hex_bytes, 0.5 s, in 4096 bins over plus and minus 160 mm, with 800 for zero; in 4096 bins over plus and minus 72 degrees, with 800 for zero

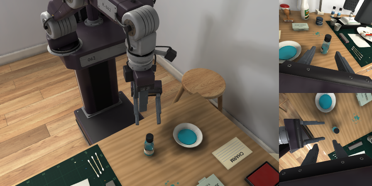R 2 517 484, 0 100 0, 26 0 -97, 47. L 30 641 504, 5 50 -87, -100 0 -6, 64. Camera 727, 0 71 71, 100 0 0

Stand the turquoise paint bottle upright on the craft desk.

done
